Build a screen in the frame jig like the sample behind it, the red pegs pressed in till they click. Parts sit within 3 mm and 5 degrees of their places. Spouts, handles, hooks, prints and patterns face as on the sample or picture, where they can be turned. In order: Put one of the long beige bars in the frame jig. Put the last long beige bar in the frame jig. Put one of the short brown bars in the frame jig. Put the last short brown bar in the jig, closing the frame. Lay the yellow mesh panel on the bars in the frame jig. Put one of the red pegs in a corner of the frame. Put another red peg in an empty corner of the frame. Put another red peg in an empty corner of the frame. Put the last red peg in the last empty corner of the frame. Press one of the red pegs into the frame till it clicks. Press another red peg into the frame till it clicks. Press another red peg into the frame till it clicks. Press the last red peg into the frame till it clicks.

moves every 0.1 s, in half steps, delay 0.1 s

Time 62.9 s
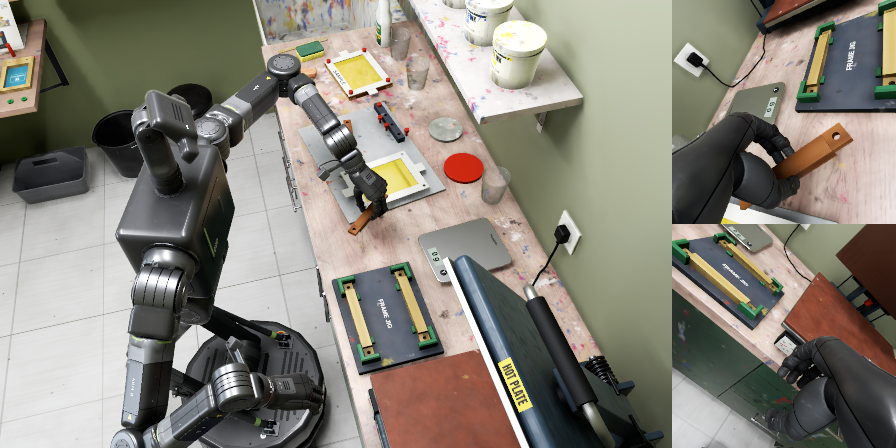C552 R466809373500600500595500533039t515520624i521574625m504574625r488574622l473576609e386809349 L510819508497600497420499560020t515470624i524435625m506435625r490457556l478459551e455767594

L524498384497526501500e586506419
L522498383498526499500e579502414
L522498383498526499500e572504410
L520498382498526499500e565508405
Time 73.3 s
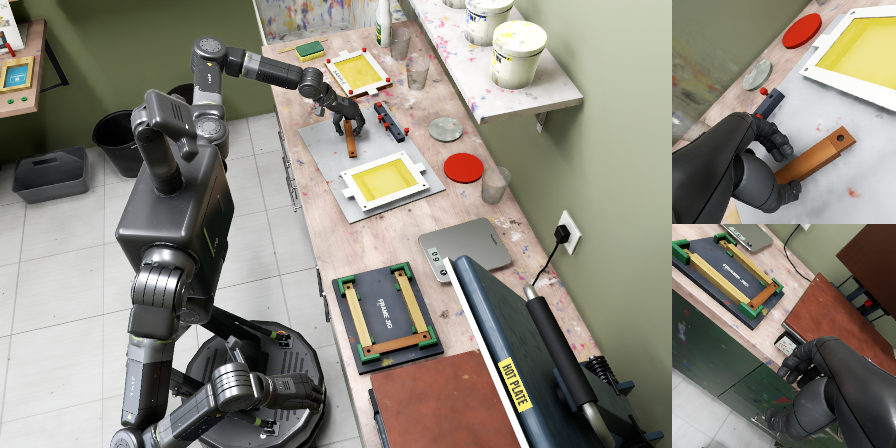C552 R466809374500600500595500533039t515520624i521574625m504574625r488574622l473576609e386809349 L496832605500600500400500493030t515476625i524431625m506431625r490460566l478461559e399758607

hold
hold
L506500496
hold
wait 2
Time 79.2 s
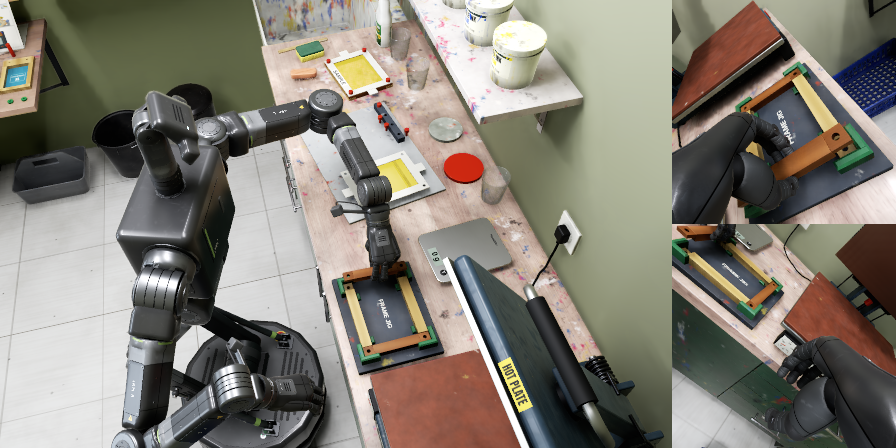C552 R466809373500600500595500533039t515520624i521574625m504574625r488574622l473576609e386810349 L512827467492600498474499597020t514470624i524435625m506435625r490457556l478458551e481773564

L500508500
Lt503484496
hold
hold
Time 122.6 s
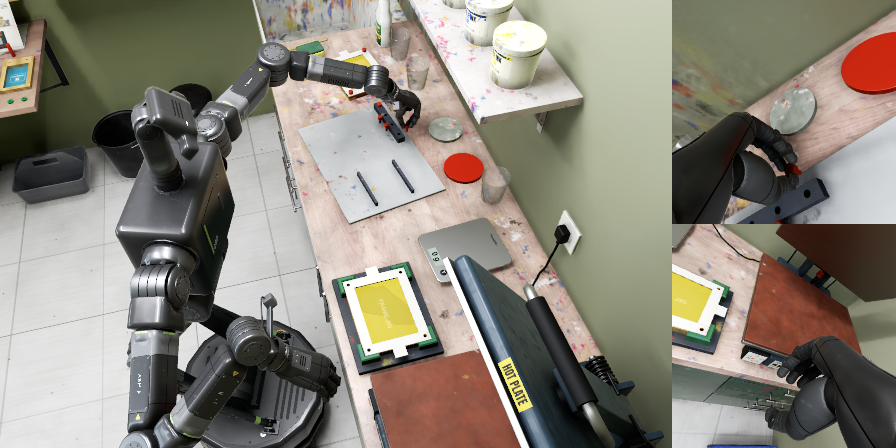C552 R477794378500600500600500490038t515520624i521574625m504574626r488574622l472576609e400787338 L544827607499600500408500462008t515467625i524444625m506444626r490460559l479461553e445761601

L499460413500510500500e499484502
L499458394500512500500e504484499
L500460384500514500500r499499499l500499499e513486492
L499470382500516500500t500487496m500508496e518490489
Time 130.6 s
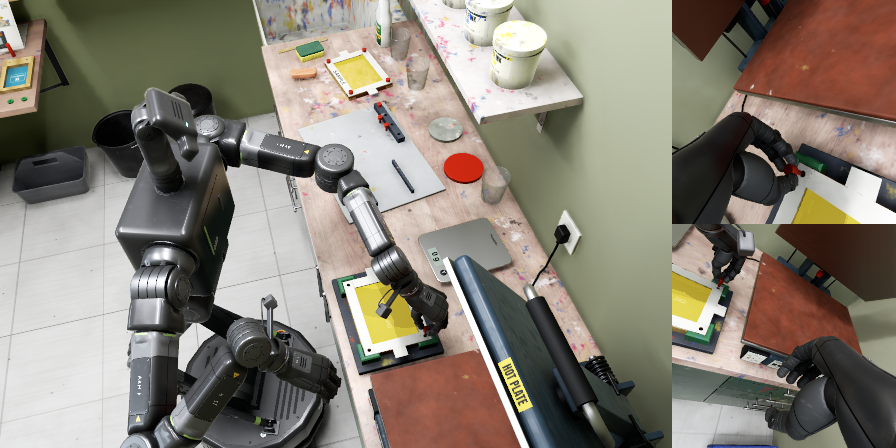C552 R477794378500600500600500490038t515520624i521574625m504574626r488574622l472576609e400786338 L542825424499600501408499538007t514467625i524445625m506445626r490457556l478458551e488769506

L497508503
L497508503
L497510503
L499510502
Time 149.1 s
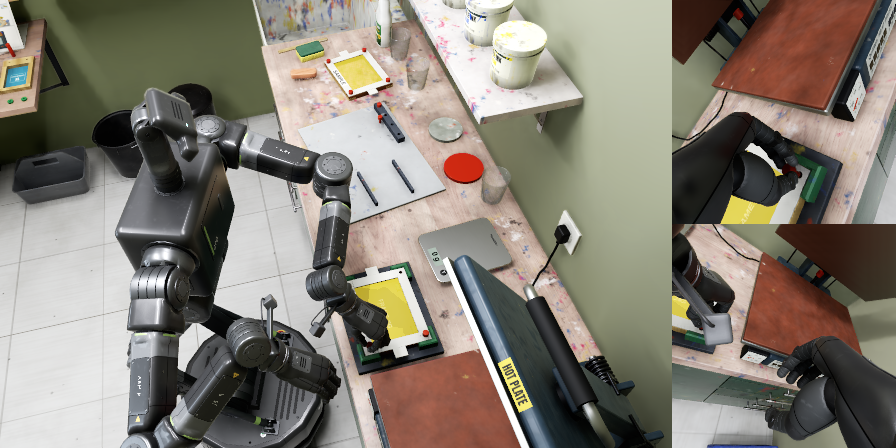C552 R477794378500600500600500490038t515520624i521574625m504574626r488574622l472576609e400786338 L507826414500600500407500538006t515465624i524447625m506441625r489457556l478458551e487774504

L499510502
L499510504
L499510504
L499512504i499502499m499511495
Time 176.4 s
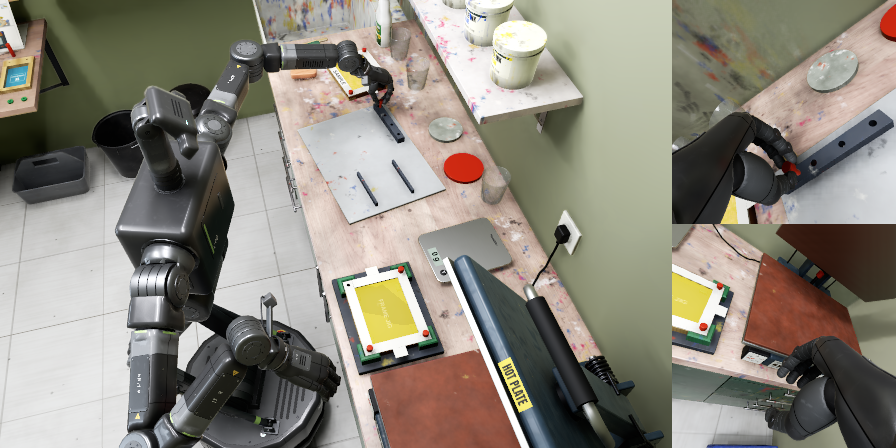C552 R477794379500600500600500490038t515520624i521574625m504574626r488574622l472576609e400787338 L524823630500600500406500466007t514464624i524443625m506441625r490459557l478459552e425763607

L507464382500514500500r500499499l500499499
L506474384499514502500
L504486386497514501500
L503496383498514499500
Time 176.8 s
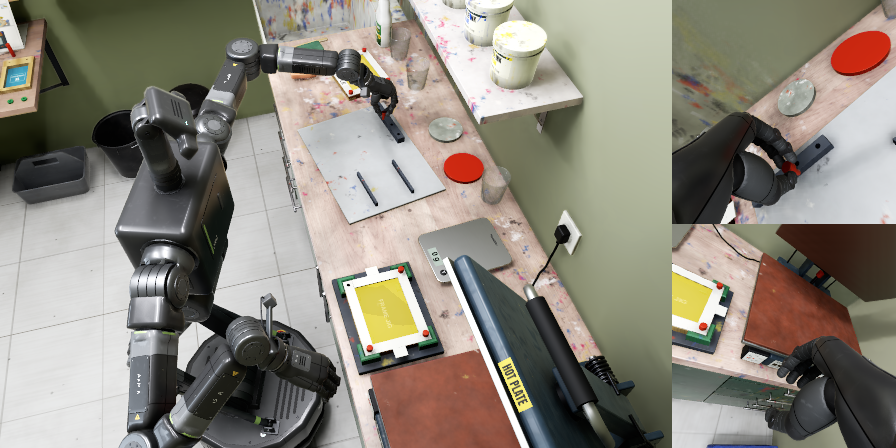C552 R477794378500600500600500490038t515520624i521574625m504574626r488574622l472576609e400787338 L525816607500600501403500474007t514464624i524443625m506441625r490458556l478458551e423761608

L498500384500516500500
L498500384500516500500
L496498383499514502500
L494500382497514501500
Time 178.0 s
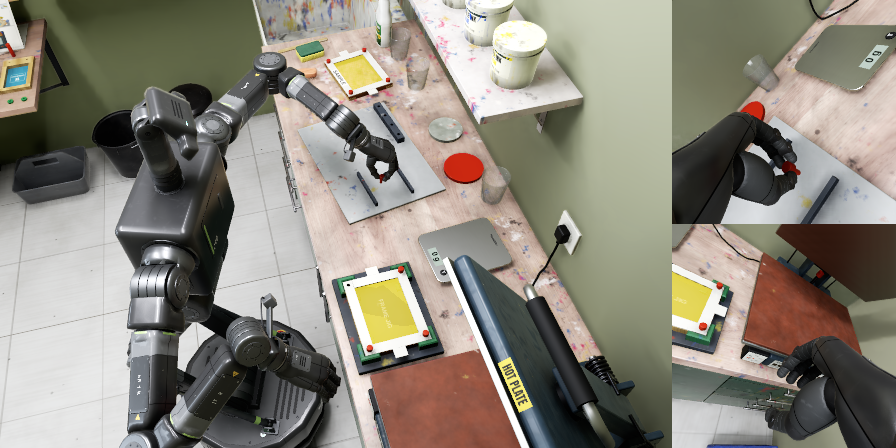C552 R477794378500600500600500490038t515520624i521574625m504574626r488574622l472576609e400787338 L520816542500600500400500503007t514464624i524443625m506441625r490458556l478458551e442769602

L476500387497514501500e566520459
L474498388499514502500e571518452
L473498390500516500500e571518443
L468500391500516500500
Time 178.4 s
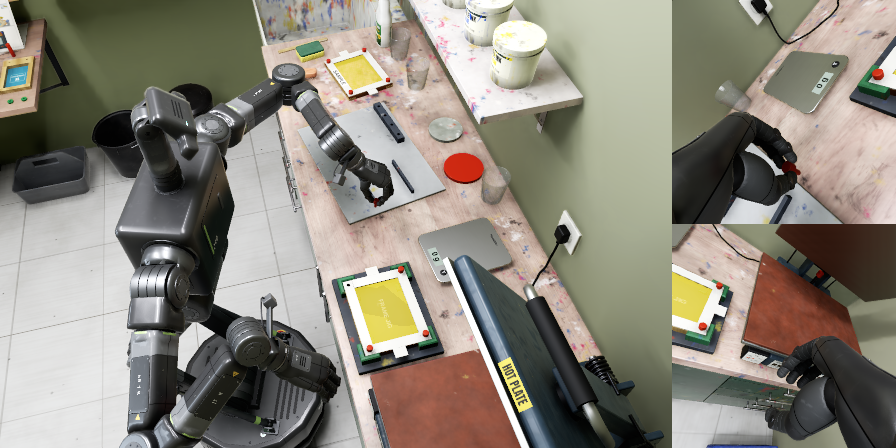C552 R477794378500600500600500490038t515520624i521574625m504574626r488574622l472576609e400787338 L514816517500600500401500514007t514464624i524443625m506441625r490458556l478458551e455773594

L467500390500514500500
L464498391500514500500
L464500391500514500500
L462504393500514500500t503485495r499499500e560518412
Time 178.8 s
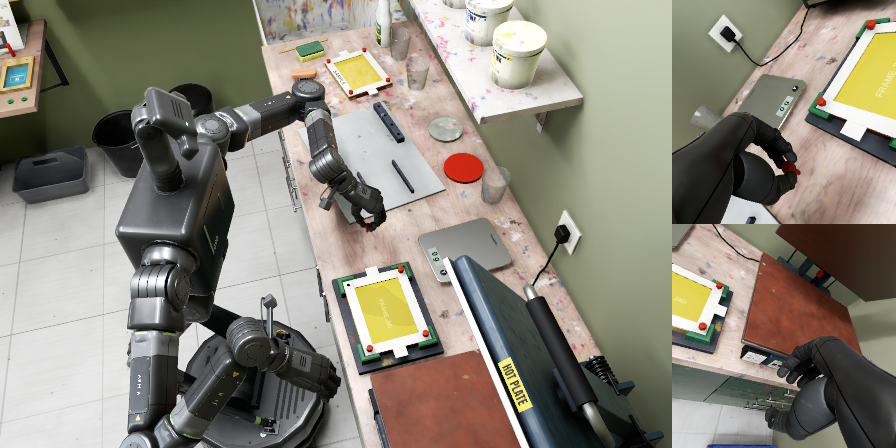C552 R477794378500600500600500490038t515520624i521574625m504574626r488574622l472576609e400787338 L507816495500600500403500524007t514464624i524443625m506441625r490458556l478458551e469778581

L461510395500514500500e555514411
L458514396498514499500
L458518402498514499500
L462518416498512499500
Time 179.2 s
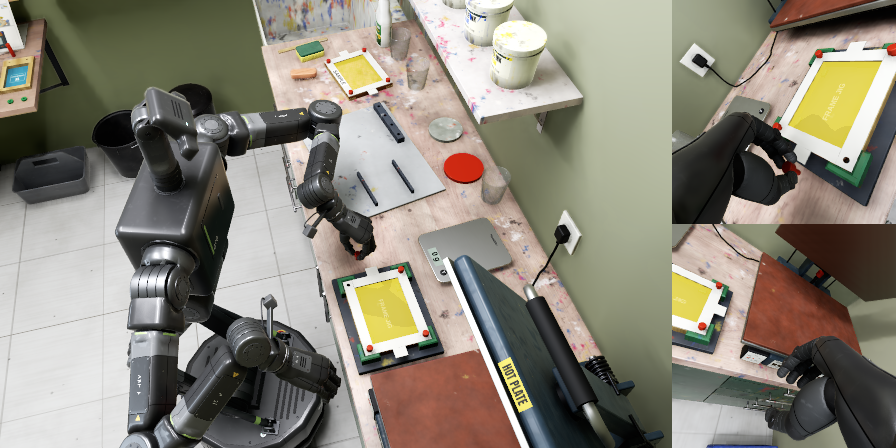C552 R477794378500600500600500490038t515520624i521574625m504574626r488574622l472576609e400787338 L501818476500600500405500532007t515464624i524443625m506441625r490457556l478458551e480782563

L473516441500508500500
L481516462500504500500
L491512482500502500500
L496508494
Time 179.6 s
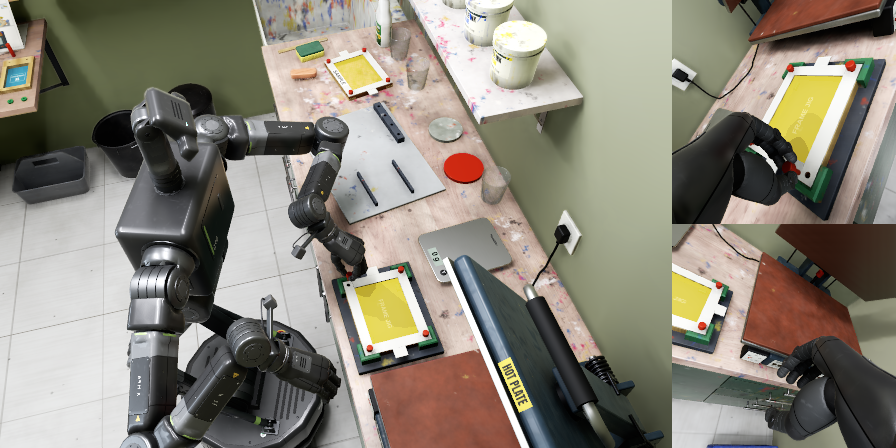C552 R477794378500600500600500490038t515520624i521574625m504574626r488574622l472576609e400787338 L495822462500600500407500537007t515464624i524443625m506441625r489457556l478458551e484786550

hold
hold
hold
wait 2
L499500504
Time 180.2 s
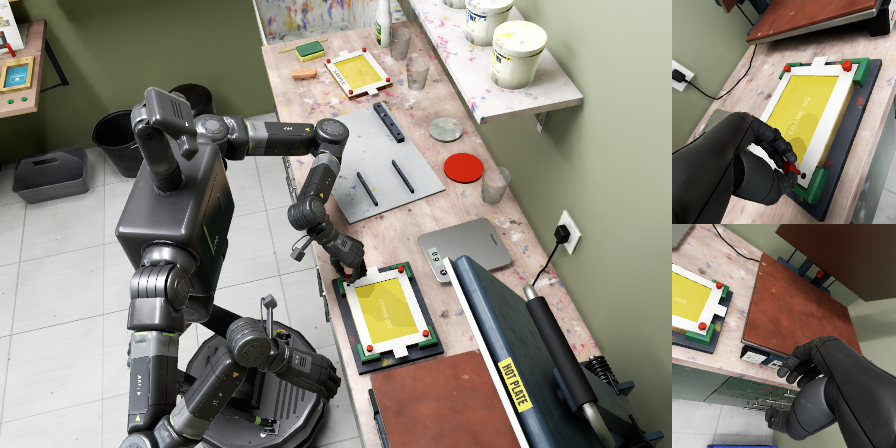C552 R477794378500600500600500490038t515520624i521574625m504574626r488574622l472576609e400787338 L494823461500600500407500538007t515464624i524443625m506441625r489457556l478458551e484787549

L498500506
L498500506
hold
hold
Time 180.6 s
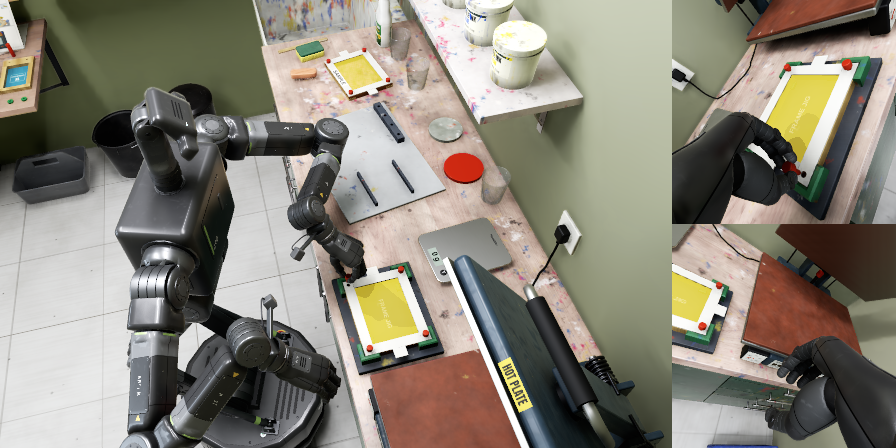C552 R477794378500600500600500490038t515520624i521574625m504574626r488574622l472576609e400787338 L494823462500600500407500538007t515464624i524443625m506441625r489457556l478458551e484787549

hold
L501502503
L501508503
L501512503
L499510502
L499510502
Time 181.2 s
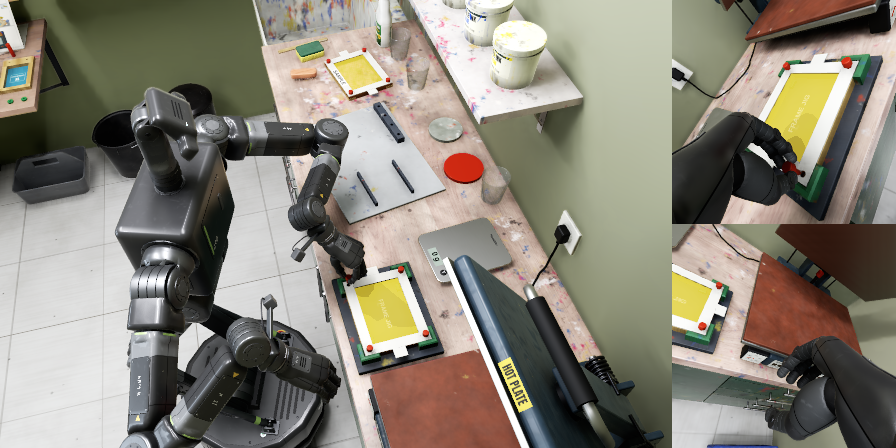C552 R477794378500600500600500490038t515520624i521574625m504574626r488574622l472576609e400787338 L495825462500600500407500538007t515464624i524443625m506441625r489457556l478458551e483787550

L499510502
L499510502
L499510502
L499510502
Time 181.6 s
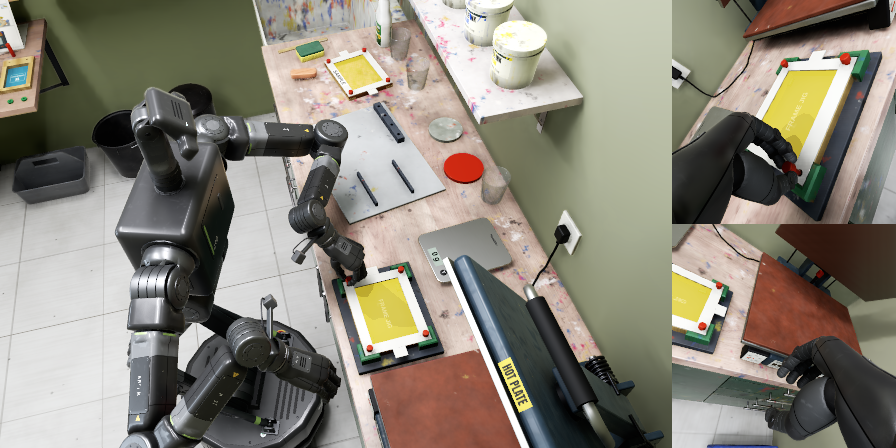C552 R477794378500600500600500490038t515520624i521574625m504574626r488574622l472576609e400787338 L495827462500600500407500538007t515464624i524443625m506441625r489457556l478458551e483789550

L501512503i497510496m500506497
L499512502
L499512502
L499510502e500500500
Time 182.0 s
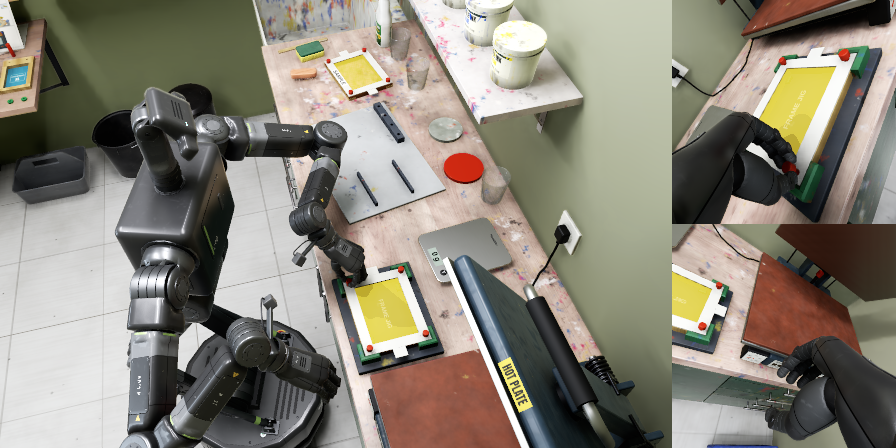C552 R477794378500600500600500490038t515520624i521574625m504574626r488574622l472576609e400787338 L495829462500600500407500538007t515465624i523443625m507441625r489457556l478458551e482790550

L499508502e501496503
Le502496501
hold
hold
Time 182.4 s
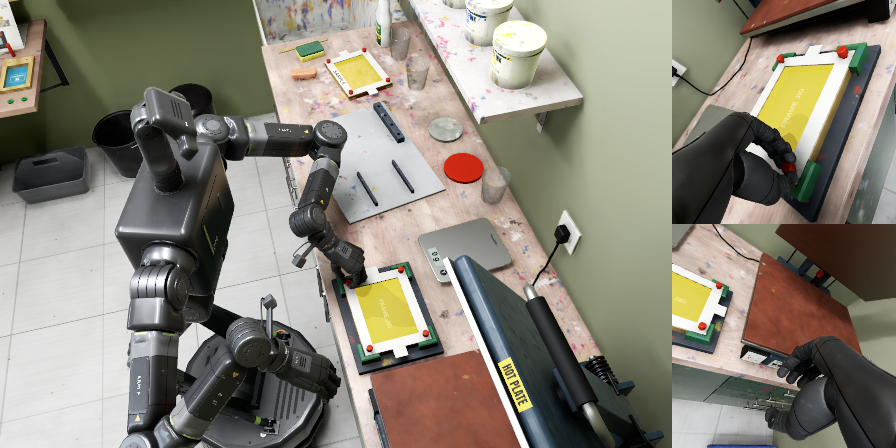C552 R477794378500600500600500490038t515520624i521574625m504574626r488574622l472576609e400787338 L495831462500600500407500538007t515465624i523443625m507441625r489457556l478458551e482790550

hold
Lt501491497i499505498m500503499
Lt500499500i500501500m500501500
Lt500501500i500499500m500499500
Lt500501500i500499500m500498500
Lt500502500i500498500m500498500
Lt500502500i500497500m500497500
Lt500506500i500493500m500495500r500501502l500501501
Lt501508500r500500504l501502505
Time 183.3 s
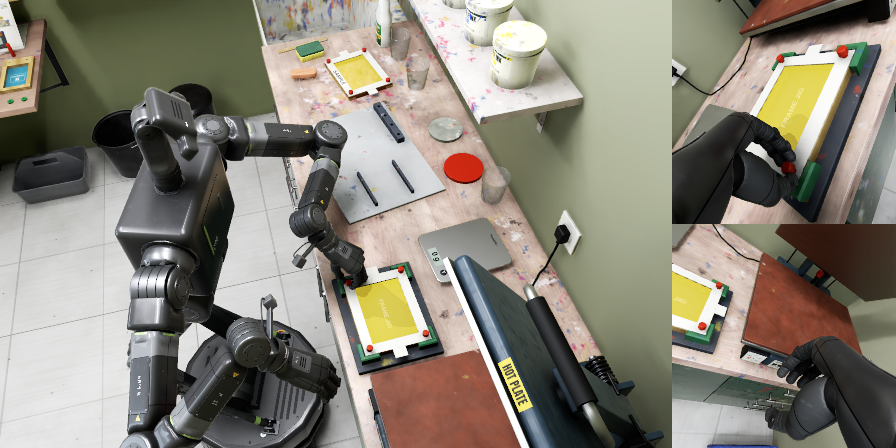C552 R477794378500600500600500490038t515520624i521574625m504574626r488574622l472576609e400787338 L495831462500600500407500538013t514467624i523440625m507438625r489457556l478458551e482790550

Lt501509500r500501504l501503505
Lt501508501r501503504l501501505
Lt501508501r500502504l500500503
L497498503t501508502r500501505l500500503
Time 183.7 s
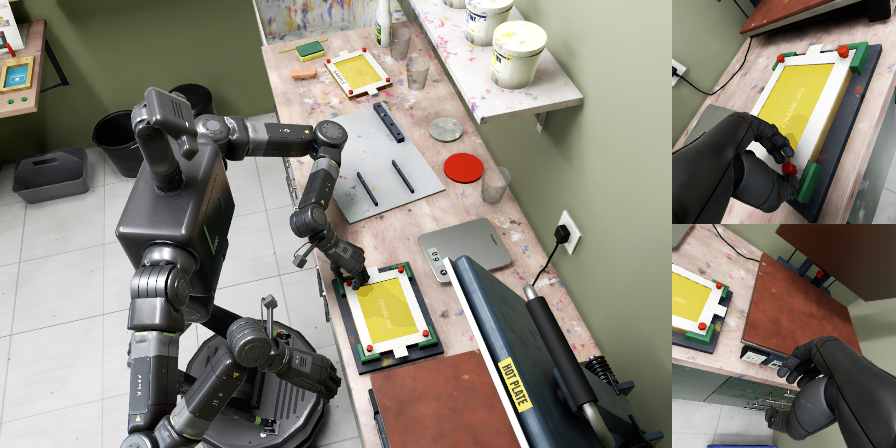C552 R477794378500600500600500490038t515520624i521574625m504574626r488574622l472576609e400787338 L495831462500600500407500538021t514470623i523434625m507434625r490458560l478460555e482790550

L497498503t501507502
L499496502
L499492502t501502501l501500501
L499486502t500499500
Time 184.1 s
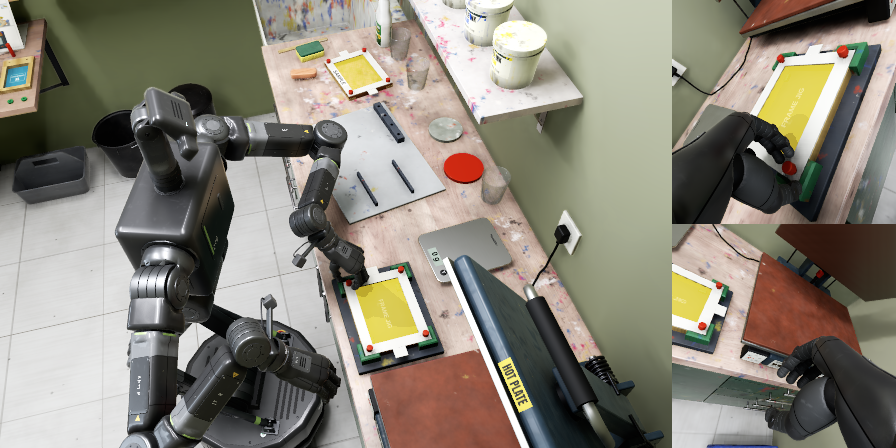C552 R477794378500600500600500490038t515520624i521574625m504574626r488574622l472576609e400787338 L494831462500600500407500538028t515477625i523434625m507434625r490460566l478461559e482790550

L499478502t500496499
L499468502t499495499
L500462500
L499466502
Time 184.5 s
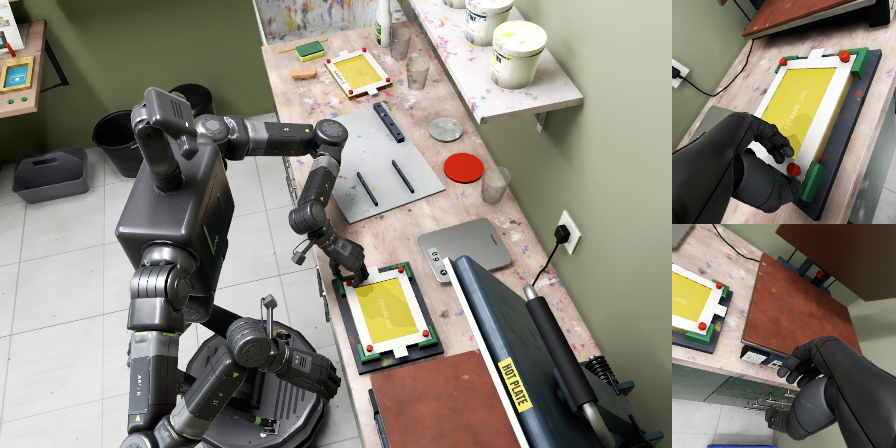C552 R477794378500600500600500490038t515520624i521574625m504574626r488574622l472576609e400787338 L494827462500600500407500538026t515475624i523434625m507434625r490460566l479461560e483788550

L499476502t500499500
L501486503
hold
hold
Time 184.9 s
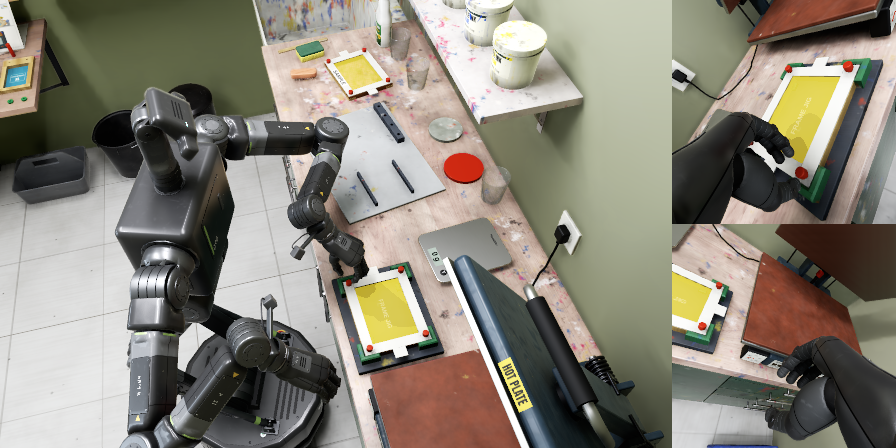C552 R477794378500600500600500490038t515520624i521574625m504574626r488574622l472576609e400787338 L495822462500600500407500538024t515473624i523434625m507434625r490460566l479461560e484786549

hold
Lt503499500i501497500m500499501
Lt525489498i502477501m500488503r500500502l500501501
Lt545469487i503456495m500458503r499494531l500501513
Lt546452471i502438479m499438493r494454554l493482538
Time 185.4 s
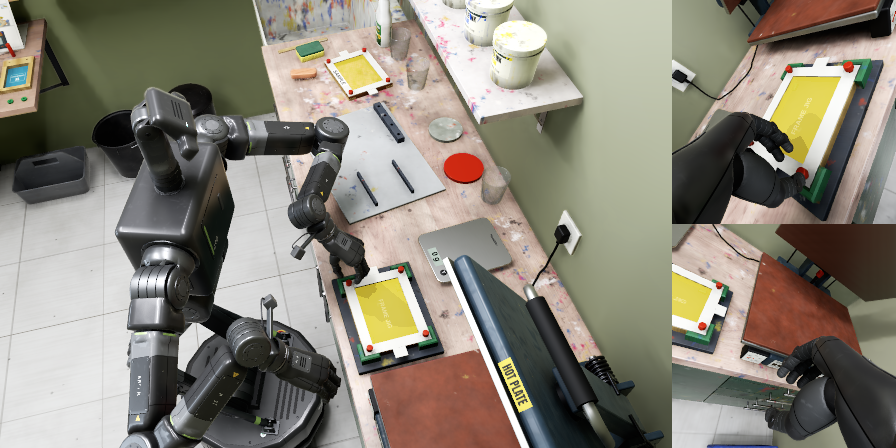C552 R477794378500600500600500490038t515520624i521574625m504574626r488574622l472576609e400787338 L495822462500600500407500538027t523470625i525427626m507430626r490460566l479461560e484786549

Lt523443459i501452476m498434477r494409536l484442539
Lt498452462i500471479m498456475r494408501l481423513
Li500488488r496443478l485440489
Lt491490493i499499499m499498498r500486490l496475487
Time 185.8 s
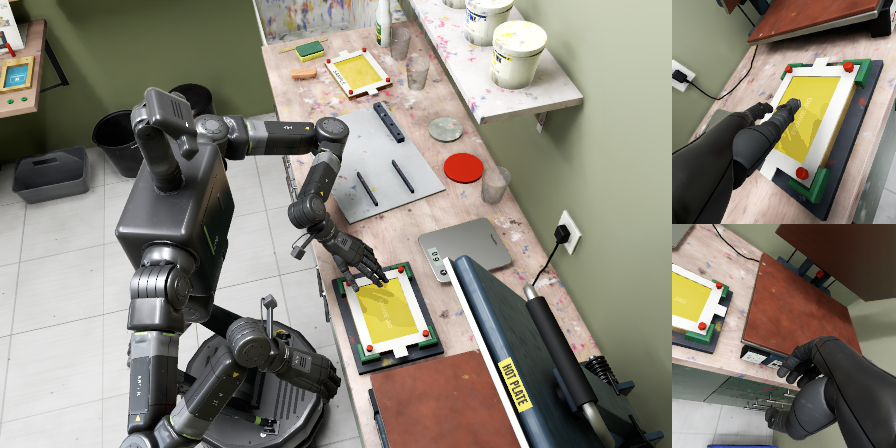C552 R477794378500600500600500490038t515520624i521574625m504574626r488574622l472576609e400787338 L495822462500600500407500538032t566403578i527361601m505351607r483368610l461395599e484786549

Lt496498499i498516510m500511509r500501500l500491492
Lt501502502i497539514m500533515r502520510l502504502
Lt504505504i498546506m500551509r503540510l505523509
Li499537496m500550496r503549501l507540506
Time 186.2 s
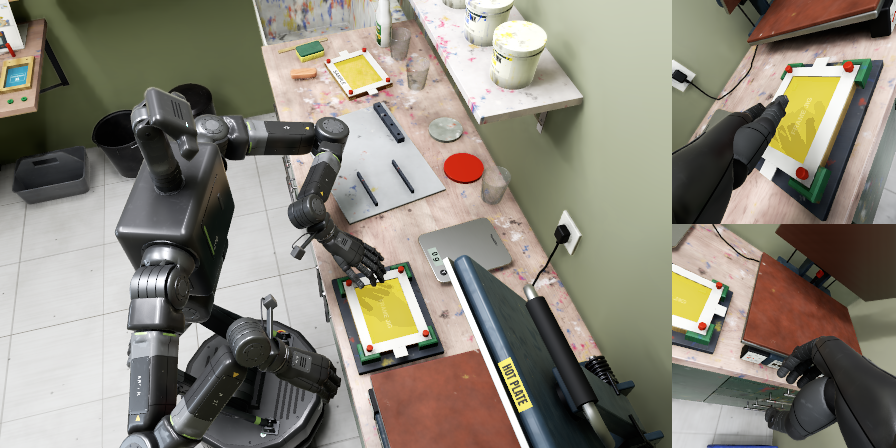C552 R477794378500600500600500490038t515520624i521574625m504574626r488574622l472576609e400787338 L495822462500600500407500538002t560399576i524389613m505374619r484374611l460385592e484786549

Lt504504502i499522492r502538493l507538498
Lr501517494
Lt501501501m500504498r500506496l501509497
Lm500502499r500502498l501505497
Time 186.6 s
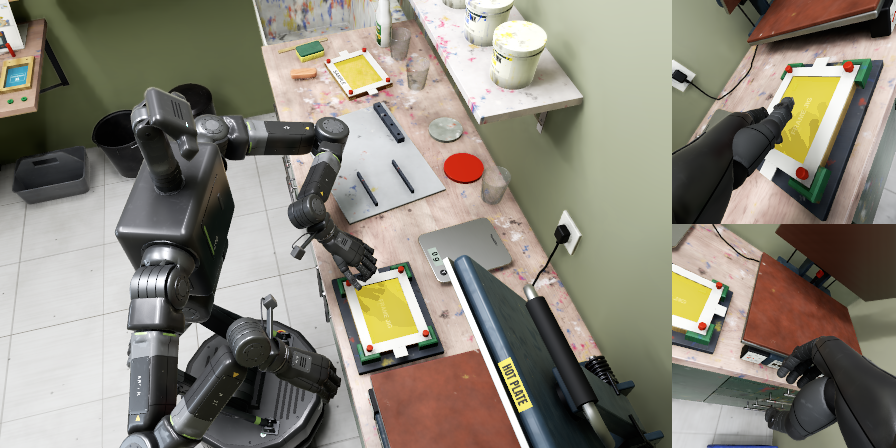C552 R477794378500600500600500490038t515520624i521574625m504574626r488574622l472576609e400787338 L495822462500600500407500538000t564404579i523419606m505414612r487419608l468427594e484786549

L499498502500502500500i500513493m500515492r501515491l502514491
L499500504500504500500
L497502503500508500500i500512492m500513491r501513492l501510493
L497504503500516500500i500510491m500511490r500511490l501508492
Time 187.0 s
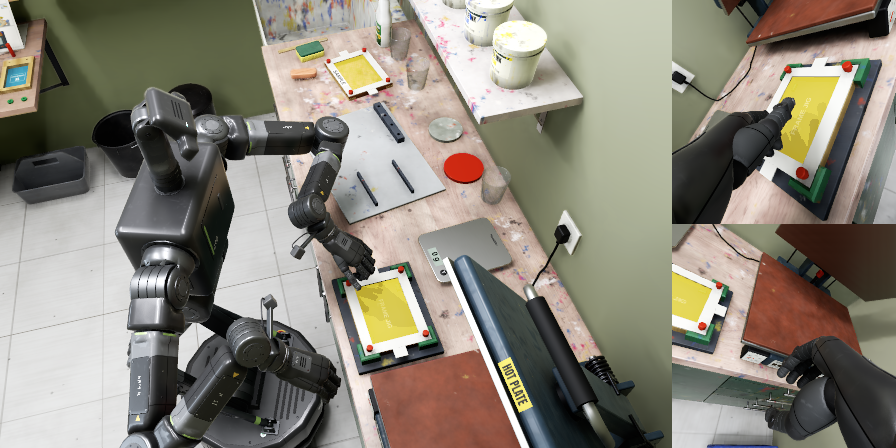C552 R477794378500600500600500490038t515520624i521574625m504574626r488574622l472576609e400787338 L495822462500600500408500539000t564404580i523430600m505427605r488432600l470440586e484786550

L495504503500526500500i500509491m500510490r500509490l501507491
L494504504500532500500i499508490m500509489r500508489l500506491
L492506506497536501500i500506490m500507489r500506489l500504491
L494508506497536501500i500506490m500507489r500506489l500504491
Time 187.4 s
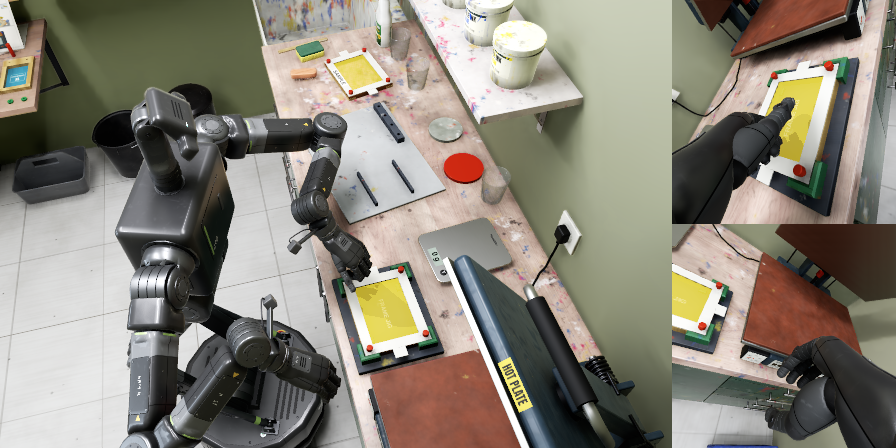C552 R477794378500600500600500490038t515520624i521574625m504574626r488574622l472576609e400787338 L494823462500600501415500553000t564404580i522441588m505440592r487444587l471449575e483785554

L494508506500536500500i501506489m500507488r500506489l500504491
L494508504500536500500i500505489m500507488r500506488l500504491e493486527
L494508504500536500500i500504491m500505490r500504490l500502493
L494508504500536500500i499500500m500500501r500500501l500500501
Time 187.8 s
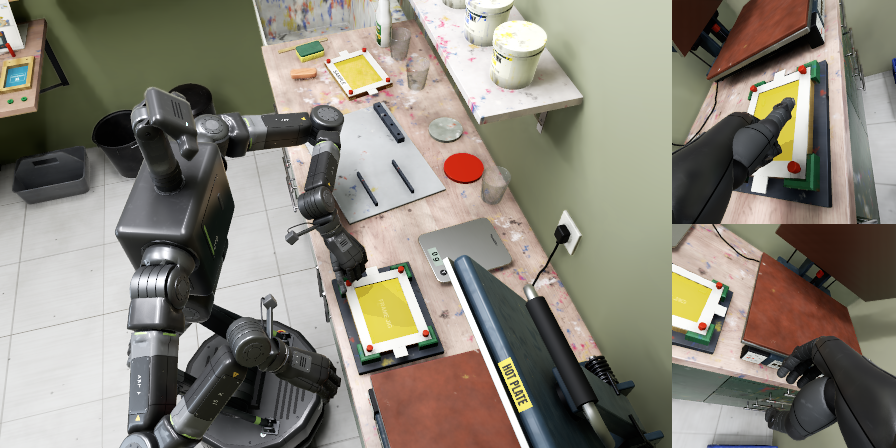C552 R477794378500600500600500490038t515520624i521574625m504574626r488574622l472576609e400787338 L492825463500600500431500572000t564404580i523449574m505449577r488452572l471455563e481784560

L492508506500536500500i500499500m500499500r500499500l500500501
L494508506497532501500t499500500i500500499m500500499r500500499
L496506505497526501500i500500499m500500498r500500499
L497506503500518500500t499499500i500500498m500500498r500500499
